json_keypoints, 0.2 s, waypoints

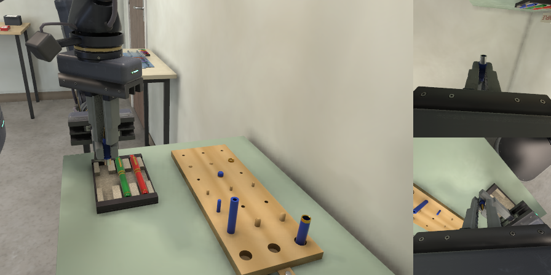R 371 -195 162, 0 0 -100, -75 66 0, 13. L 370 -198 135, -1 -100 0, 100 -1 0, 10. Base. Camera 347 -657 374, 35 83 -43, 93 -36 6
{"right": {"points": [370.9, -195.6, 281.7, 382.9, -206.3, 161.6, 358.1, -184.5, 161.8]}, "left": {"points": [371.1, -77.8, 135.3, 385.4, -197.9, 135.4, 355.3, -197.7, 135.4]}, "base": [0.0, 0.0, 0.000]}

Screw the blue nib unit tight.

{"right": {"points": [370.9, -195.0, 281.9, 386.6, -209.1, 161.9, 354.4, -180.9, 162.0]}, "left": {"points": [371.0, -77.5, 135.5, 380.2, -197.6, 135.6, 360.1, -197.4, 135.6]}, "base": [-0.2, -0.2, 0.000]}
